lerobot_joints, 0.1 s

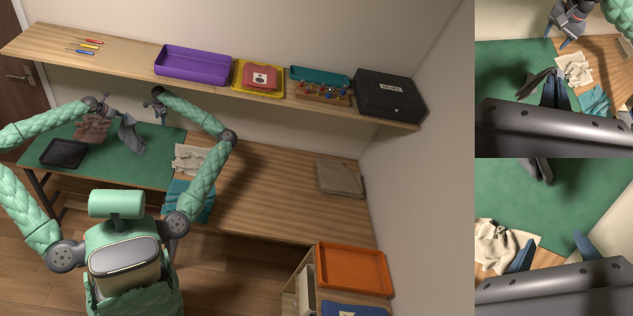R joints 118 49 -106 89 108 -95 -65, 832 -348 191, 0 0 -100, 97 24 0, 69. L joints 124 29 -103 98 135 -41 2, 760 -130 325, 15 -76 -64, -86 -42 30, 4. Torso joints 407. Base. Camera -683 -39 1547, 58 -36 -73, -38 -91 15
{"right_j1.pos": 118.0, "right_j2.pos": 49.1, "right_j3.pos": -106.0, "right_j4.pos": 89.3, "right_j5.pos": 107.7, "right_j6.pos": -95.5, "right_j7.pos": -65.1, "right_grip.pos": 63, "left_j1.pos": 124.2, "left_j2.pos": 28.8, "left_j3.pos": -103.5, "left_j4.pos": 98.1, "left_j5.pos": 134.9, "left_j6.pos": -41.0, "left_j7.pos": 2.3, "left_grip.pos": 3, "t1.pos": 406.5, "forward.pos": 0.0, "left.pos": 0.0, "turn_left.pos": 0.0}

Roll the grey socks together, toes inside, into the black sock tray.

{"right_j1.pos": 118.0, "right_j2.pos": 49.0, "right_j3.pos": -106.0, "right_j4.pos": 89.3, "right_j5.pos": 107.7, "right_j6.pos": -95.5, "right_j7.pos": -65.1, "right_grip.pos": 63, "left_j1.pos": 125.5, "left_j2.pos": 29.0, "left_j3.pos": -104.4, "left_j4.pos": 98.3, "left_j5.pos": 137.0, "left_j6.pos": -40.1, "left_j7.pos": 9.9, "left_grip.pos": 1, "t1.pos": 406.6, "forward.pos": 0.0, "left.pos": 0.0, "turn_left.pos": 0.0}
